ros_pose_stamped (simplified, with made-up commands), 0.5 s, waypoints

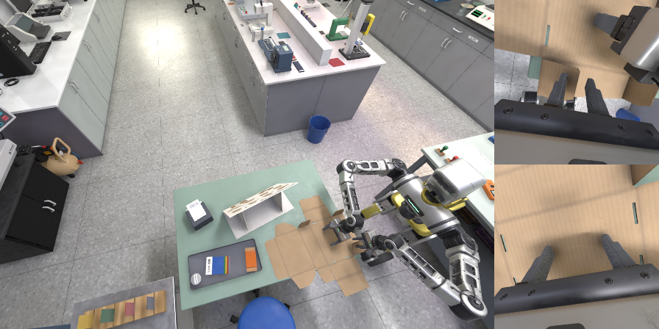R 523 -29 18, 39 -1 -92, -2 -100 0, 80. L 414 53 58, 26 -31 -91, -1 -95 32, 30. Base. Camera 1051 132 1241, -17 -53 -83, -95 32 -1
right_pose: {position: {x: 0.5227, y: -0.0290, z: 0.0176}, orientation: {x: 0.980, y: -0.008, z: 0.198, w: 0.001}}
right_gripper: {position: 0.0795}
left_pose: {position: {x: 0.4142, y: 0.0533, z: 0.0582}, orientation: {x: 0.978, y: 0.015, z: 0.130, w: 0.163}}
left_gripper: {position: 0.0304}
base: {forward: 0.0000, left: 0.0000, turn_left: 0.000}

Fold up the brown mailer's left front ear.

right_pose: {position: {x: 0.5222, y: -0.0289, z: 0.0045}, orientation: {x: 0.982, y: -0.010, z: 0.190, w: 0.001}}
right_gripper: {position: 0.0799}
left_pose: {position: {x: 0.4151, y: 0.0388, z: 0.0284}, orientation: {x: 0.971, y: 0.017, z: 0.125, w: 0.204}}
left_gripper: {position: 0.0274}
